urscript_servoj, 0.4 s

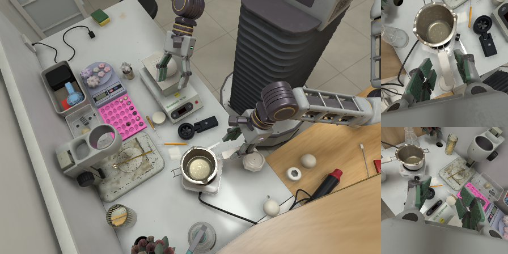R joints 105 42 -107 116 -126 54 67, 629 -46 1011, 66 27 -70, 37 -93 0, 67. L joints 38 44 -31 108 -127 90 12, 626 242 932, 39 -17 -91, -42 -91 -1, 52. Torso joints 312. Camera 871 390 1659, -24 -37 -90, -73 68 -9
servoj([1.8305, 0.7352, -1.8740, 2.0189, -2.1904, 0.9344, 1.1771]) # right
rq_move(101) # right
servoj([0.6607, 0.7692, -0.5380, 1.8877, -2.2109, 1.5661, 0.2110]) # left
rq_move(136) # left
set_torso([0.312])

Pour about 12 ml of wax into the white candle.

servoj([1.8308, 0.7358, -1.8739, 2.0199, -2.1906, 0.9345, 1.1773]) # right
servoj([0.8108, 0.6602, -0.6551, 1.6832, -2.1954, 1.7582, 0.1814]) # left
